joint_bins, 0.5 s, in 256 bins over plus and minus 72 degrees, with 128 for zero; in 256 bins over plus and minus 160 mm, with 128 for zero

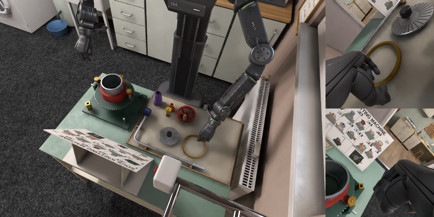R joints 80 78 -95 112 57 -47 44, 507 -347 308, 0 0 -100, 100 7 0, 0, tips 18 37 67, 15 41 104, 5 36 62, -8 34 56, -19 33 50. L joints 48 44 -96 64 37 -12 46, 537 294 26, 1 0 -100, -96 27 0, 13, tips 14 -21 91, 14 -57 92, 5 -37 62, -8 -34 55, -18 -33 50. Torso joints 842. Base. Camera 1046 237 981, -52 -18 -83, -38 92 4

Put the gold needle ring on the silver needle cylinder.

128 128 128 128 128 128 128 0 128 128 128 128 128 128 128 128 128 128 128 128 128 128 128 126 124 128 122 128 131 128 40 128 128 128 128 128 128 128 128 128 128 128 128 128 128 128 128 128 128 128
